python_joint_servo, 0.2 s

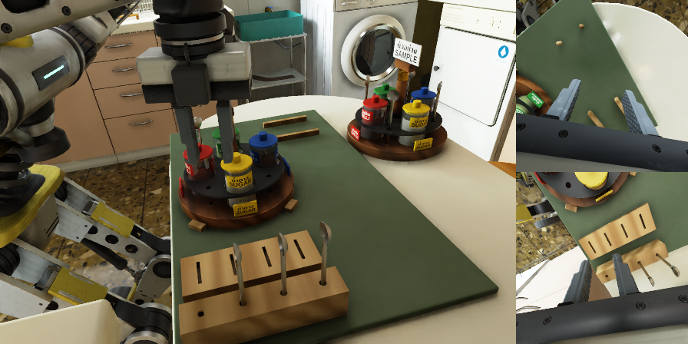R joints 131 54 -113 103 -64 97 -40, 407 -262 205, -2 1 -100, 100 -8 -2, 31. L joints 131 49 -119 114 -65 83 22, 386 203 154, 0 0 -100, 57 82 0, 59. Torso joints 263. Base. Camera 464 -627 400, -1 85 -53, 100 -5 -8
right.servo_j([2.288, 0.951, -1.971, 1.800, -1.117, 1.684, -0.698])
right.gripper.move(0.031)
left.servo_j([2.292, 0.847, -2.081, 1.988, -1.127, 1.456, 0.390])
left.gripper.move(0.059)
torso.move(0.263)
base.move(0.000, 0.000, 0.000)

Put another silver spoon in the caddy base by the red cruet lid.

right.servo_j([2.282, 1.047, -2.003, 1.733, -1.201, 1.714, -0.994])
left.servo_j([2.293, 0.846, -2.080, 1.987, -1.125, 1.458, 0.389])
torso.move(0.262)
